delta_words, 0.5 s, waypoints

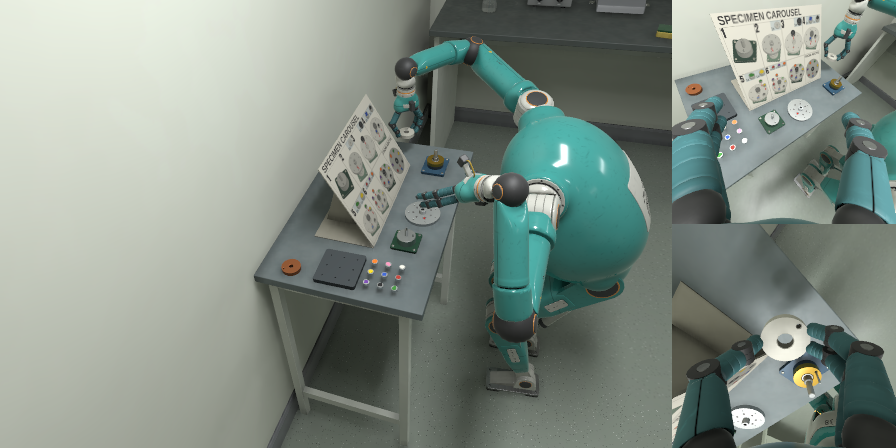R 159 1045 1605, 1 100 2, 90 -1 44, 46, tips 0 -31 145, 12 32 146, -12 32 146. L 203 845 1039, -42 52 75, 84 -9 53, 126, tips 0 75 145, 12 -74 147, -12 -74 147. Base. Camera 1143, -6 67 74, 100 8 0

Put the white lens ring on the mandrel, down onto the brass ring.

R right 84 up 1 near 85 cw 5 close 15t500527491i500478494m500477494 L right 0 B500500500
